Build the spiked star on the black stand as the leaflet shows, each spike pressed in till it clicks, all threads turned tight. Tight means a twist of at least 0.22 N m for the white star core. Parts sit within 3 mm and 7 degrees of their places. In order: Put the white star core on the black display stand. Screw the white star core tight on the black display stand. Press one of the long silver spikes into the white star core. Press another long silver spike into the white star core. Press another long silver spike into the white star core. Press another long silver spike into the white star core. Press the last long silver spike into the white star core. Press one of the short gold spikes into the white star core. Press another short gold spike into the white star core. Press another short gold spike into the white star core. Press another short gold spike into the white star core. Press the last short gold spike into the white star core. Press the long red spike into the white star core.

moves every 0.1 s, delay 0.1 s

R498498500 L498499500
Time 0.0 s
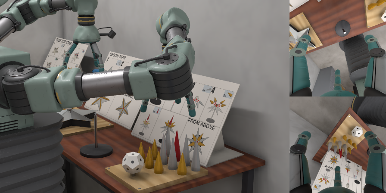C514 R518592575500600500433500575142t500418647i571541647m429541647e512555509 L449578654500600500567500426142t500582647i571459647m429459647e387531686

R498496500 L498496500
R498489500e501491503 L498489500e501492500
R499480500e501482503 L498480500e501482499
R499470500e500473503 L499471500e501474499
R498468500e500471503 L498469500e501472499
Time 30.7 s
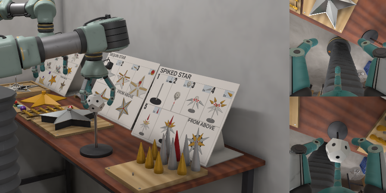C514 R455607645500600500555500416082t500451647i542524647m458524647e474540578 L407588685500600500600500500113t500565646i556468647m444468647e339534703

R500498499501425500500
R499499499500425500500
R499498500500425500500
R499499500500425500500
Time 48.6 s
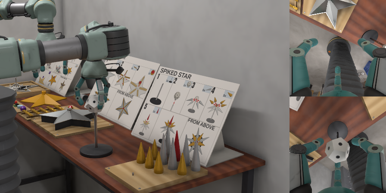C514 R455607645500600500451500413082t500451647i543524646m458524647e475545578 L407588685500600500600500500113t500565646i556468647m444468647e339534703

R499499499500425500500
R499499499500424500500
R500498499500424500500
R500498499500424500500
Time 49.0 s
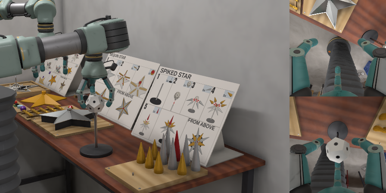C514 R455608645500600500534500406082t500451647i543524646m458524647e474540578 L407588685500600500600500500113t500565646i556468647m444468647e339534703

R499498499500425500500
R499499499500425501500
R499499498500425501500
R499499498500425500500e498495501
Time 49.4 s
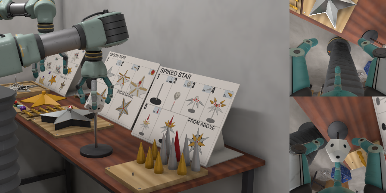C514 R455608645500600500594500466082t500451647i543524646m458524647e473536578 L407588685500600500600500500113t500565646i556468647m444468647e339534703

R499499497501425500500
R498499497500427500500
R499498497500432500500
R498498498500452500500
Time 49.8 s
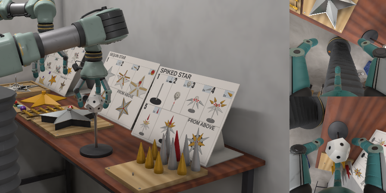C514 R455608645500600500587500549082t500451647i543524646m458524647e473534578 L407588685500600500600500500113t500565646i556468647m444468647e339534703

hold
hold
hold
hold
